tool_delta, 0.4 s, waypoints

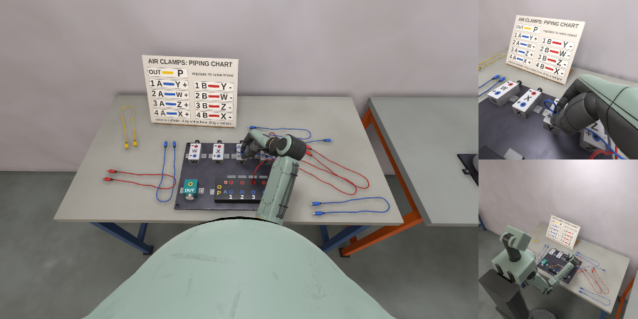R 19 706 512, -49 87 -1, -8 -3 100, 0, tips 20 44 148, 21 70 150, 8 53 77, -13 51 68. Base. Head 0 56. Camera 782, 0 83 56, 100 0 0

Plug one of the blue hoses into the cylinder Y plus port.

R496500510501500501500t503532486i507467484m500500500r500500501 B500500500 E499500
